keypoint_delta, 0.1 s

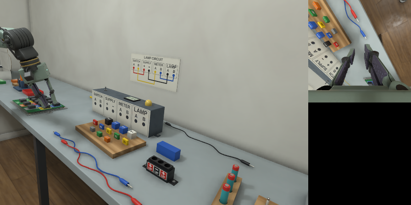R -407 247 759, 27 95 17, -92 31 -23, 26. Base. Camera 392, 2 27 96, 100 -9 0

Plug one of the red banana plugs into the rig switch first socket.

R478526510476509509484503484
